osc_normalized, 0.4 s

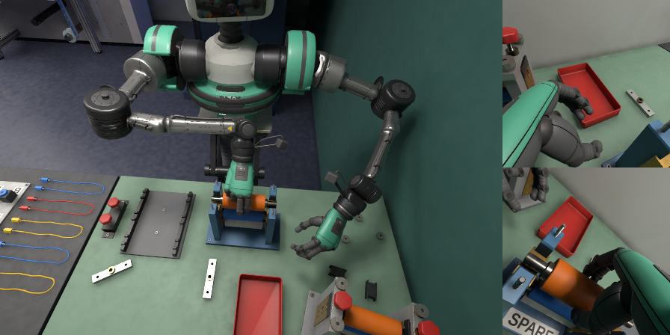R 375 64 187, 0 -4 -100, 100 -2 0, 40, tips 14 20 124, 23 75 125, 5 75 125, -10 43 56, -22 42 51. L 475 220 172, -10 -63 -77, -99 16 0, 38, tips 15 -20 125, 24 -73 125, 6 -74 125, -10 -40 66, -21 -39 59. Base. Camera 775 98 849, -62 -3 -78, -6 100 1

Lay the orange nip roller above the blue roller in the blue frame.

[0.003, -0.003, -0.063, 0.000, 0.000, 0.000, 0.48, 0.000, 0.000, 0.000, 0.000, 0.000, 0.000, 0.000, 0.000, 0.000, 0.000, 0.000, 0.000, 0.000, 0.000, 0.000, 0.000, 0.000, 0.000, 0.000, 0.000, 0.000, 0.22, 0.000, 0.000, 0.000, 0.000, 0.000, 0.000, 0.000, 0.000, 0.000, 0.000, 0.000, 0.000, 0.000, 0.000, 0.000, 0.000, 0.000, 0.000]
